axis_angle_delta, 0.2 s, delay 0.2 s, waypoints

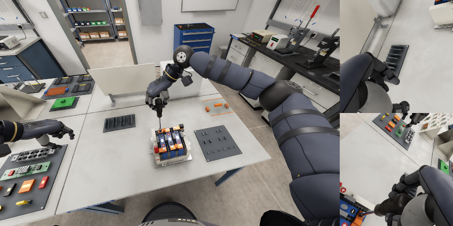R 508 25 304, 1 -2 -100, -17 98 -2, 23, tips 14 27 124, 23 63 125, 7 65 126, -10 40 61, -21 40 55. L 390 401 242, 0 0 -100, -82 57 0, 19, tips 15 -23 125, 16 -70 125, 6 -43 74, -10 -40 66, -21 -39 59. Base. Camera 130 -3 675, 67 -4 -74, -5 -100 0

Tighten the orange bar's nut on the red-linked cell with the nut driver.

right position: -0.1 -0.1 0.0; rotation: 0.02 0.00 -1.00 22.0; gripper: 0.8; thumb: 0.4 2.3 -0.7; index: -0.2 -1.2 -0.4; middle: -0.1 -1.3 -0.4; ring: 0.0 0.1 -0.3; little: 0.0 0.0 -0.2
left position: 0.0 -0.1 0.1; rotation: 0.85 -0.52 0.00 0.1; gripper: 1.9; thumb: 0.0 0.0 0.0; index: 0.0 0.0 0.0; middle: 0.0 -0.1 0.0; ring: 0.0 0.0 0.0; little: 0.0 0.0 0.0
base: 0.0 0.0 0.0
